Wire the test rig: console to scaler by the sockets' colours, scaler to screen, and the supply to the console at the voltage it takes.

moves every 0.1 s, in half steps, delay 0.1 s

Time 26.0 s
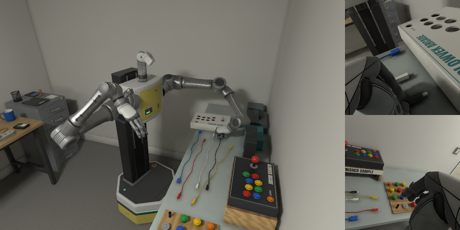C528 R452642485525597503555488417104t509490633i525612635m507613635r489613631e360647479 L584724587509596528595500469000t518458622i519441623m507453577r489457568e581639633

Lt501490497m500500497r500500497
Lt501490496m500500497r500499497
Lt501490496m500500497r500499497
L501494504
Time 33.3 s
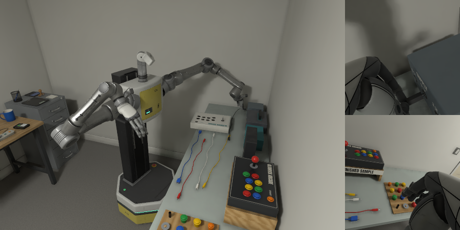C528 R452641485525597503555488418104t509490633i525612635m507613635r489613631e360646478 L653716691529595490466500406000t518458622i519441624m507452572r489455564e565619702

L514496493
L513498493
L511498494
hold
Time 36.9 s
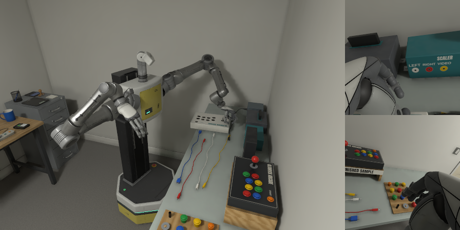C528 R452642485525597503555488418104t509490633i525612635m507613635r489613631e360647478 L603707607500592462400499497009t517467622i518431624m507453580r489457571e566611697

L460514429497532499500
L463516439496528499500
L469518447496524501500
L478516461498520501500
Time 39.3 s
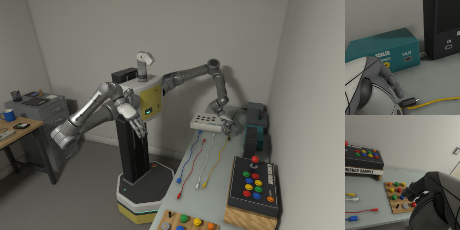C528 R452642485525597503555488418104t509490633i525612635m507613635r489613631e360647478 L594716584488591461404500529009t517467622i518431624m507453580r489457571e576616679

L511526488e510518480
L505520496499502498500e507518489
L500516500e505514490
L498508501
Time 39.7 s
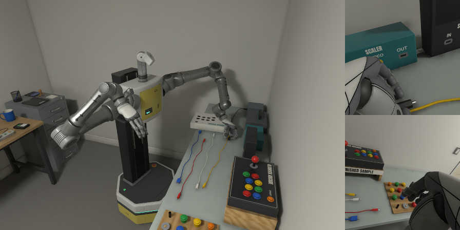C528 R452642485525597503555488418104t509490633i525612635m507613635r489613631e360647478 L597723580487591462405500532009t517467622i518431624m507453580r489457571e578620674

hold
hold
Lt500499500i500501500
Lt500496500i500504500
hold
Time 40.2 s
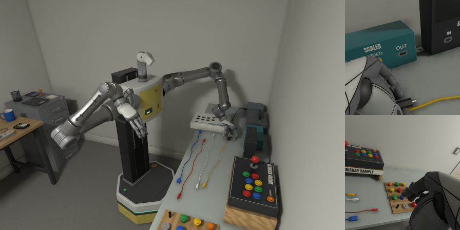C528 R452642485525597503555488418104t509490633i525612635m507613635r489613631e360647478 L597724580487591462405500532009t517467622i518431623m507453580r489457571e578621673

Lt501496500i501504500
Lt501496500i501504500
Lt501496500i501504500
Lt500499500i500502500
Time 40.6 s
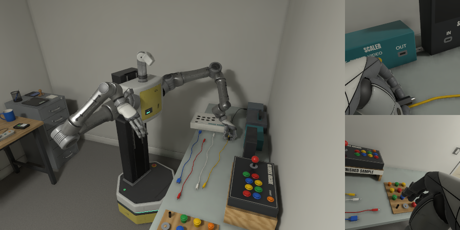C528 R452642485525597503555488418104t509490633i525612635m507613635r489613631e360647478 L597724580487591462405500532002t517463622i519436623m507453580r489457571e578621673

Lt500497499i500504499r500500499
Lt501493498i501507497m500500497r500500497
Lt501490496i502510495
Lt501490497m500500496r500500497
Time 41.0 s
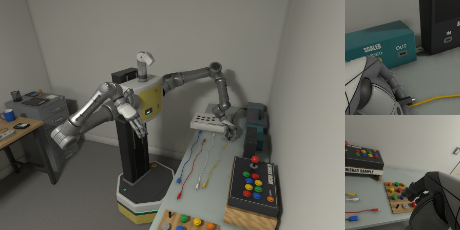C528 R452642485525597503555488418104t509490633i525612635m507613635r489613631e360647478 L597724580487591462405500532001t518462622i519437624m507453580r489457571e578621673

L501492502t501492498i501508497m500500497r500500497
L501486502t500495499i500505498m500500497r500500497
L504484501500496500500t500496499i500504499m500500497r500500497
L508484499500494500500m500500497r500499497
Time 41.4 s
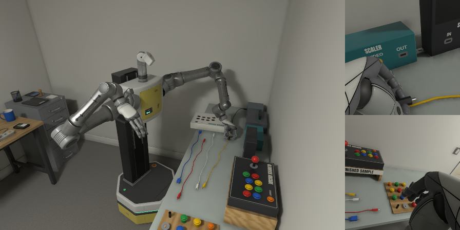C528 R452642485525597503555488418104t509490633i525612635m507613635r489613631e360647478 L597723580487591462405500532000t518461622i519438624m507453575r489456566e578620673

L509490497500492500500m500500497
L512496498500490500500m500499498
L514500497500488500500r500499499
L514500497500488500500
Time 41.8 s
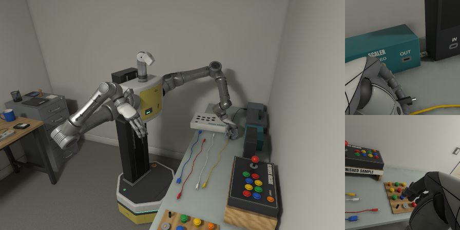C528 R452642485525597503555488418104t509490633i525612635m507613635r489613631e360647478 L600721579489591461404500526000t518461622i519437624m507453571r489455563e578619673

L514500497500488500500
L514500497499488498500
L512504498499490498500
L510508499500492500500
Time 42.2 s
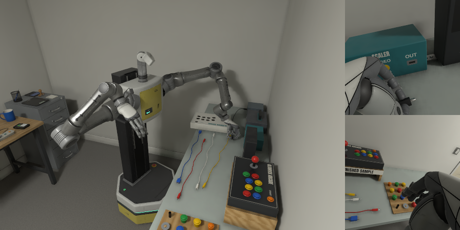C528 R452642485525597503555488418104t509490633i525612635m507613635r489613631e360647478 L603721578493591460402500518001t518461622i519437624m507452571r489455563e579621670

L506510500
L502512499500498500500t500497499i500504498
Lt500499500i500501500
L499502503t500501500i500499500
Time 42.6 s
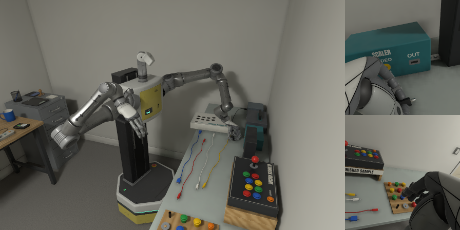C528 R452642485525597503555488418104t509490633i525612635m507613635r489613631e360647478 L605724578494591460401500514001t518461622i519437624m507452571r489455563e579623669

hold
Lt500501500i500499500
Lt500501500i500499500
Lt500503500i500496500
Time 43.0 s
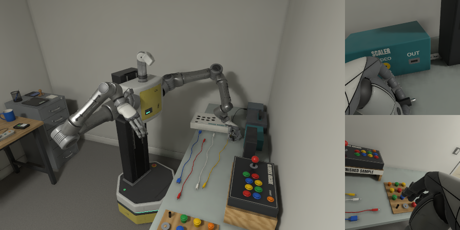C528 R452642485525597503555488418104t509490633i525612635m507613635r489613631e360647478 L605724578494591460401500514002t517463622i519436624m507452571r489455563e580623669

Lt499506500i499493500m500501503r500501503
Lt499506500i499493500m500501506r500501505
Lt499505500m500500506r500501506
L499498503t499504500i499497500m500500506r500501505
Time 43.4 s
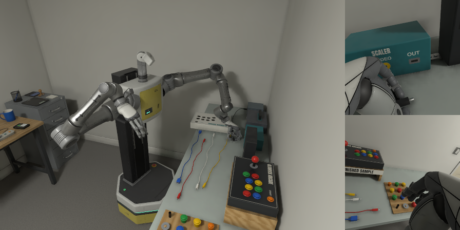C528 R452642485525597503555488418104t509490633i525612635m507613635r489613631e360647478 L605724578494591460401500514009t517467622i518431623m507453573r489456565e580623669

L499488503t500501500i499499500m500500504r500501504
L499478504t500498500i500502500
L500472513t501493499i501507498m500500499r500500499
L501470521t500499500i500501500m499500501r500500501
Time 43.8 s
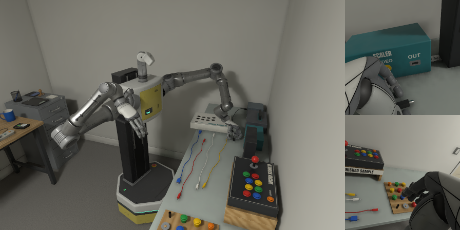C528 R452642485525597503555489418104t509490633i525612635m507613635r489613631e360647478 L605722578494591460401500514012t516469622i518429623m507453579r489457571e579621670

L504468530t500499500i500501500
L504472535t500502501i500498501r500500501e487476530
L503476533e488478526
L503482527
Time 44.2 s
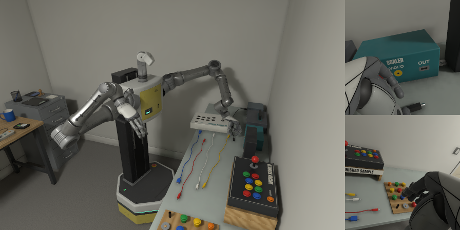C528 R452642485525597503555488418104t509490633i525612635m507613635r489613631e360647478 L606715584494591460401500514008t517467622i518431623m506453580r489457572e577617676

L501490515
hold
hold
L500498500
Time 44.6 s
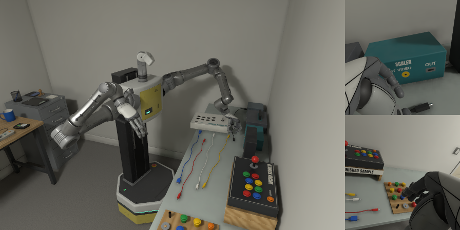C528 R452642485525597503555488418104t509490633i525612635m507613635r489613631e360647479 L606713587494591460401500514009t517468622i519431623m506453580r489457571e575615680

hold
L499504498500502500500
L500516494500504500500
L502526489500506500500
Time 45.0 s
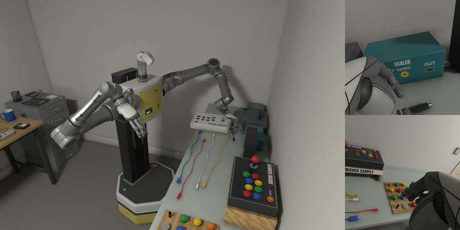C528 R452642485525597503555488418104t509490633i525612635m507613635r489613631e360647478 L606714587494592460401500515009t517468622i519431623m506453580r489457571e575615679

L504534486498508501500
L502534489498508501500
L500530494499506498500
L499524496
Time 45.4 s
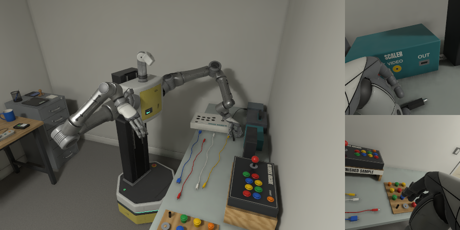C528 R452642485525597503555488418104t509490633i525612635m507613635r489613631e360647478 L607721584491591460402499520009t517468622i519431623m506453580r489457571e577619675

L499518498
L499520503500500500500t501497500i500503500
Lt501495500i500504500
Li500504500
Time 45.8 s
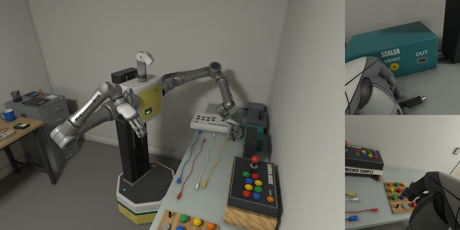C528 R452642485525597503555488418104t509490633i525612635m507613635r489613631e360647478 L607723583490591460402499521007t517466622i519432623m506453580r489457571e578621674

Lt501496500i500505500
Lt501495500i500505500
hold
Lt501495500i501505500
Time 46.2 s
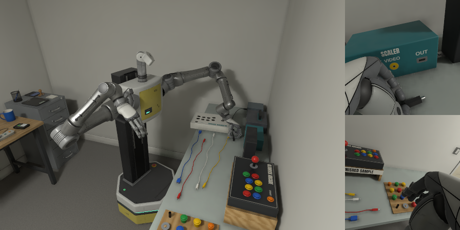C528 R452642485525597503555488418104t509490633i525612635m507613635r489613631e360647478 L607723583490591460402498521000t518461623i519437624m506453580r489457571e578620674

Lt500499500i500501500
Lt500497499i501504498m500500499r500500499
Lt500494497i501508496m500500497r500500497
Lt501491496i502510495
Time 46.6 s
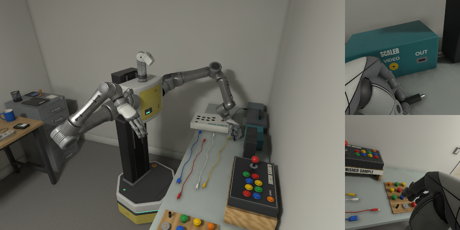C528 R452642485525597503555488417104t509490633i525612635m507613635r489613631e360647478 L607723583490591460402498521000t518458623i519437624m506453580r489457571e578621673

Lt501492496m500500496r500500497
Lt501492496m500500497r500500497
L496514506t500492496m500500497r500500497
Lt501491497i501510496m500500497r500500497
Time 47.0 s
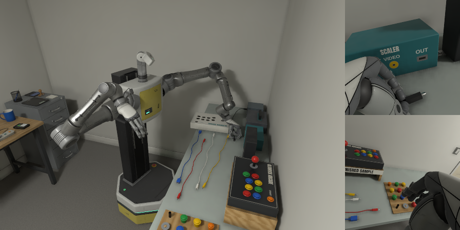C528 R452642485525597503555488418104t509490633i525612635m507613635r489613631e360647478 L607724583491591461402499521000t518457622i520439623m506453575r489457567e578621673

hold
Lt501491497m501500497r500499497
L498502505
L499494509t501491497m500500497r500499497
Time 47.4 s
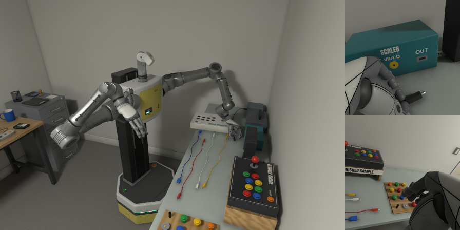C528 R452642485525597503555488418104t509490633i525612635m507613635r489613631e360646478 L607724583492591460402500521000t518457622i519439623m507453572r489456563e578622674

L500482513
L502466518500498500500t501492497i502508497m500499498r500499498e491472512
L506456528500490500500t501494498i501505498m500499498r500498499
L510448539500480500500t501495498m500499499
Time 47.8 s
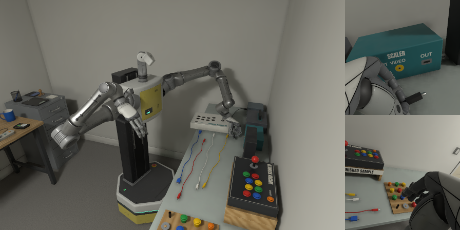C528 R452642485525597503555488418104t509490633i525612635m507613635r489613631e360647478 L608719586492591460402500519000t518458623i520440624m507453569r489455561e577619676

L512452553501474502500m500500501r500500501
L518460562501468502500t501494498i501506498m500500501
L520472567503466501500t501493497i501507497r500500501
L521484571503464501500t501492497i501508497m500499499r500499500
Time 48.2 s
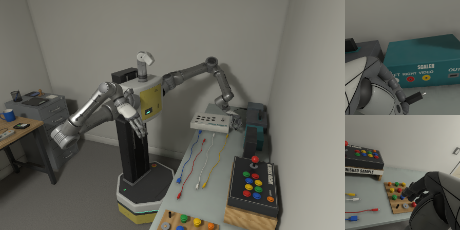C528 R452641485525597503555488418104t509490633i525612635m507613635r489613631e360647478 L612710598500591459400499498000t518458623i519440624m507452569r489454561e572613686

L521490571503464501500t501490496i501509496r500499499e486492526
L521496571502464499500t501489495i502510495e488494521
L521498571502464499500t501489495e490498519
L521500571503464501500t501489495
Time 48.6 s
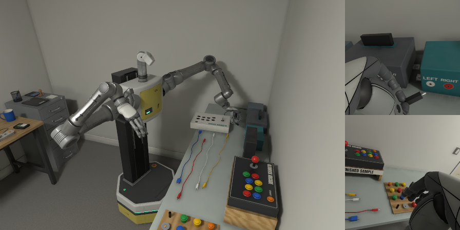C528 R452642485525597503555488418104t509490633i525612635m507613635r489613631e360646478 L617708613510592462404499471000t518458623i519440624m507451568r489453560e569612693

L520498569503464501500t501489495
L521500571503464501500t501489495
L522500569503464501500t501490496
L522498569502464499500t501491496i501508496
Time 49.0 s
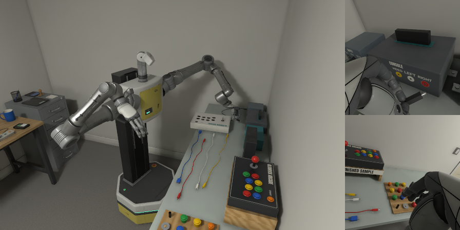C528 R452642485525597503555488418104t509490633i525612635m507613635r489613631e360647478 L622708629519593467416498447000t518458623i519440624m507451568r489453560e566612698

L520498569502464499500t501490496i502509496
L520498569503464501500t501490496i502508496
L520498567503464501500t501492497i501507497e500498500
L520500563503466501500t501493497
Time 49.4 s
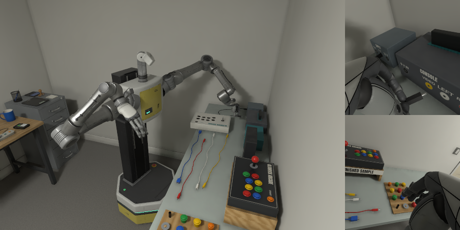C528 R452641485525597503555488418104t509490633i525612635m507613635r489613631e360647478 L627708644526593474433498426000t518458623i520440624m507451568r489453560e564613701

L517498555503468501500t501494497i501506497
L514498552503470501500i501505498m500500501r500500501
L515502543502472499500r500501501
L518512534502474499500t501494498m500501502r500501502
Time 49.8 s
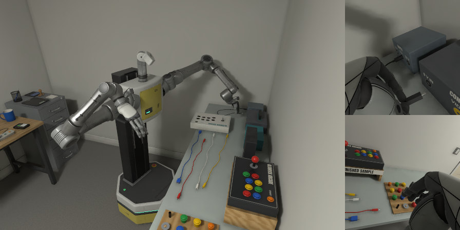C528 R452642485525597503555488418104t509490633i525612635m507613635r489613631e360647479 L632708656531593482453499412000t518458623i519440624m507451568r489453561e564613702

L520522520502478499500
L522528507502484499500
L521530499502490499500
L516524497500492500500
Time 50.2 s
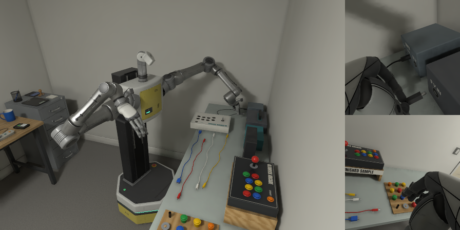C528 R452642485525597503555488418104t509490633i525612635m507613635r489613631e360647479 L637714660533594488466500406000t518458623i519440624m507452570r489454562e568616697

L508516499
hold
hold
L498498501
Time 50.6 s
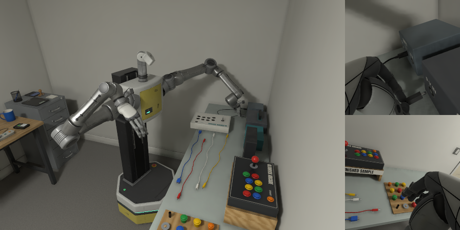C528 R452641485525597503555488418104t509490633i525612635m507613635r489613631e360647478 L638717660533594489469500405000t518458623i519440624m507452570r489454562e570618694

hold
hold
L500496500501500502500
L500496500501500504500
L500496500502502506500
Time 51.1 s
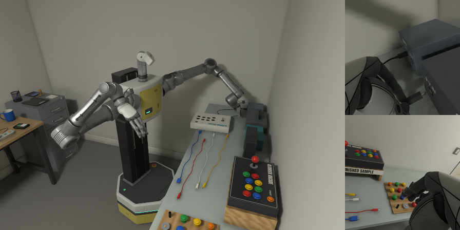C528 R452642485525597503555488418104t509490633i525612635m507613635r489613631e360647479 L639717660532594489469500405000t518458623i519440624m507452570r489454562e570618693

L500496500502502506500
L502496499501502504500
L502496499501502504500
L500496500501500504500
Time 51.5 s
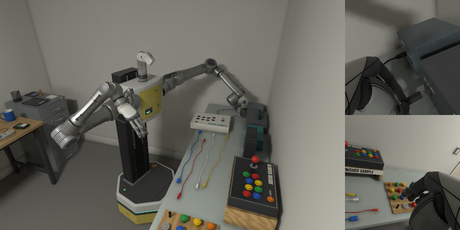C528 R452642485525597503555488418104t509490633i525612635m507613635r489613631e360647479 L639717660529595490468500405000t518458623i519440624m507452570r489454562e571618693

L500496500501500504500
L502496499502502506500
L502498499502502506500
L500498500501500504500
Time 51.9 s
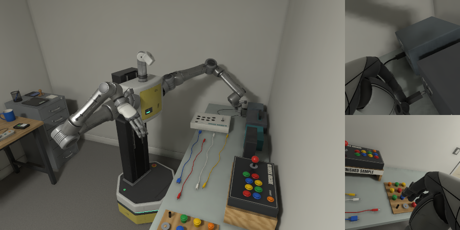C528 R452642485525597503555488418104t509490633i525612635m507613635r489613631e360647479 L639716659525596491467500406000t518458623i519440624m507452570r489454562e571618692

L500496500501500504500
L502496499501502504500
L504496499501502504500
L504498499
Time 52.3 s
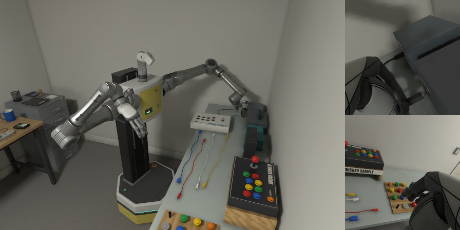C528 R452642485525597503555488418104t509490633i525612635m507613635r489613631e360647479 L640716659522597492466500406000t519455622i520442623m507452570r489454562e572618691

L506498500t501495498i501504498
L506498500t501494498i501505498m500499499r500500499
L504498499t501493497i501506497
L502498499t501493497i501507497m500499498r500499498
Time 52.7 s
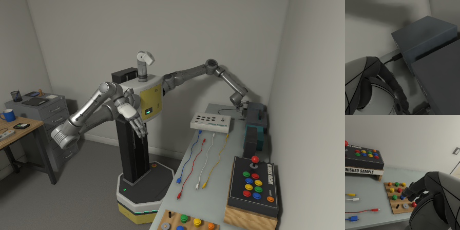C528 R452642485525597503555488418104t509490633i525612635m507613635r489613631e360647479 L641716659521597492466500406000t519454622i520442623m507452569r489454562e572619690

Lt501492497i501508496m500500499
Lt500492497m500500499
Lt500499499i500501499m500500498r500499499
Lm500500501r500501501
Lt500500499i500500499m500500502r500501502
L497498499499498498500t500504500i500497500m500501505r500502505
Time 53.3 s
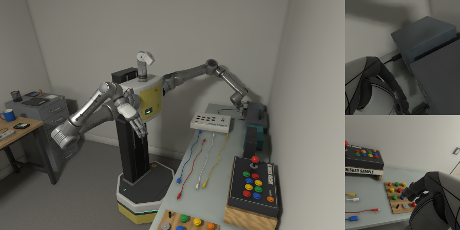C528 R452642485525597503555488418104t509490633i525612635m507613635r489613631e360647479 L642716659521597492466500406000t519455622i519442623m507451567r489453560e572619690

L497500499t498510501i499491501m500501509r500501506
L496500499499498498500t498512501i499489501m500501505r500501506
L496500499499498496500r500501506
L497500499499498496500i499496500m500500502r500501505
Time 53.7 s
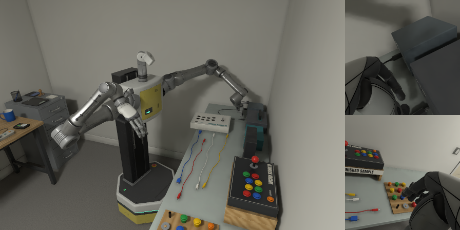C528 R452642485525597503555488418104t509490633i525612635m507613635r489613631e360647479 L642716658522597492467500406000t518461622i519436623m507453574r489455566e572619689

L497500499499498498500m500500505r500501503
L495500498499498498500
L495500498499498496500
L496500499499498496500
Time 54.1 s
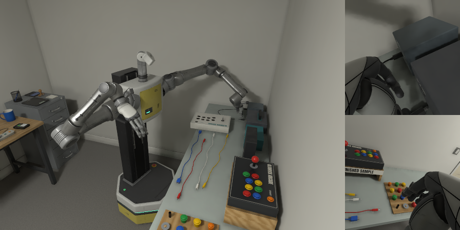C528 R452642485525597503555488418104t509490633i525612635m507613635r489613631e360647479 L641717658525597492468500405010t517468622i518430624m507453579r489456571e572619689

L496500499499496496500
hold
L497500499501498497500
L497500499501498496500
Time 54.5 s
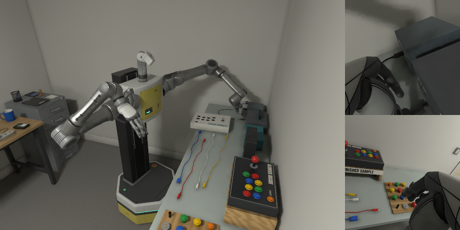C528 R452642485525597503555488418104t509490633i525612635m507613635r489613631e360647479 L641717657527596491470500404010t517468623i518430624m507453580r489457571e573619689

L496500499499498496500i500501500
L496500499
L497500497499498498500
L497500497499496496500
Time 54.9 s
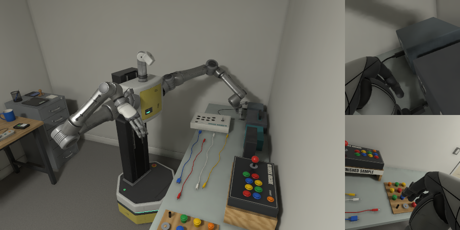C528 R452642485525597503555488418104t509490633i525612635m507613635r489613631e360647479 L640717657529595492472500404010t517468623i518430624m507453580r489457571e573619689

hold
L496500499499498498500
L496500499499498496500
L497500499499498496500
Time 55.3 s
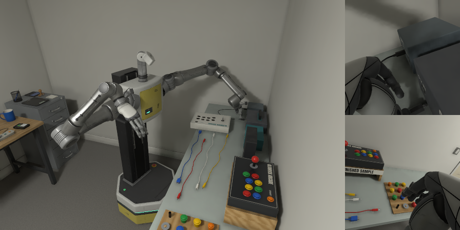C528 R452642485525597503555488418104t509490633i525612635m507613635r489613631e360647479 L640718656531595492474500403010t517468622i518431624m507453580r489457571e573620688

L497500499499498498500
L497500497499498498500
L495500498499496496500
hold
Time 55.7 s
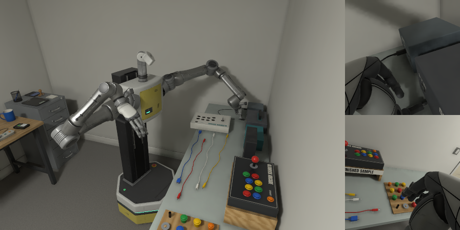C528 R452642485525597503555488418104t509490633i525612635m507613635r489613631e360647479 L640718656534594492475500403010t517468623i518431624m507453580r489457571e573620688

L497500499499498496500
L497500499499498496500
L495500498499498498500
L495500498499498498500
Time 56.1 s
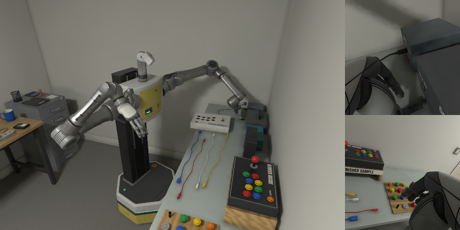C528 R452642485525597503555488418104t509490633i525612635m507613635r489613631e360647479 L640718655536593491477500403010t517468623i518431624m507453580r489457571e573620688

L497500499501498496500
L497498499501498496500
L497500499499496498500
L497500499499498498500
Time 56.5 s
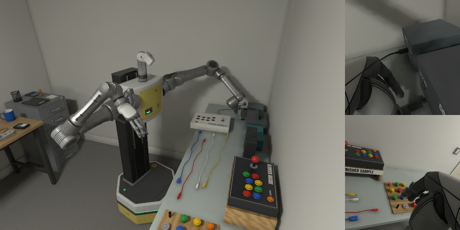C528 R452642485525597503555488418104t509490633i525612635m507613635r489613631e360647479 L639719655539592492479500402010t517468622i518431624m507453580r489457571e574621687

L497504499499498496500
L496514501
L498524501
L498524501
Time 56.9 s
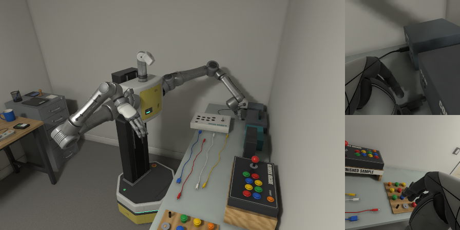C528 R452642485525597503555488418104t509490633i525612635m507613635r489613631e360647479 L639720654540591492481500402010t517468622i518431624m507453580r489457571e574622686

L498518501
L498508501
hold
hold
